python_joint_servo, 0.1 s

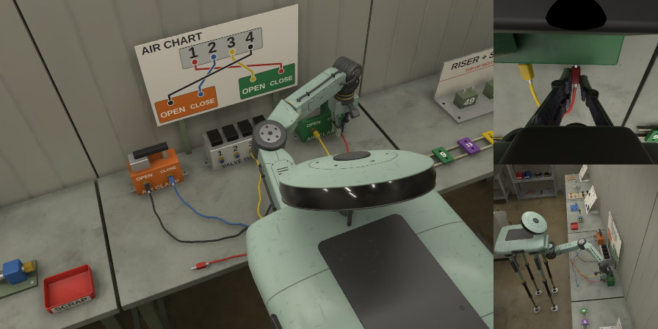R joints -4 105 91 73 -104 -94 -70, 732 -339 902, 2 0 -100, 1 -100 0, 14. Torso joints 600. Base. Camera -269 302 1996, 65 -19 -73, -36 -93 -7
arm.servo_j([-0.062, 1.841, 1.582, 1.277, -1.817, -1.634, -1.228])
arm.gripper.move(0.014)
torso.move(0.600)
base.move(0.000, 0.000, 0.000)

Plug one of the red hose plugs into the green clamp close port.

arm.servo_j([-0.050, 1.836, 1.586, 1.243, -1.804, -1.631, -1.203])
arm.gripper.move(0.000)
